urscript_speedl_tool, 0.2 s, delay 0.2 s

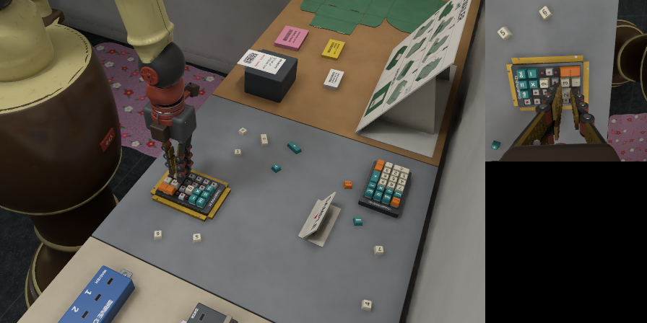R -140 722 636, 0 100 1, -90 -1 43, 14. Base. Camera 779, 0 74 67, 100 0 0

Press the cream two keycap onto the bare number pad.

speedl(in_tool([0.001, 0.003, 0.025, 0.00, 0.00, 0.00]), a=5)
rq_move(236)
set_base([0.000, 0.000, 0.00])
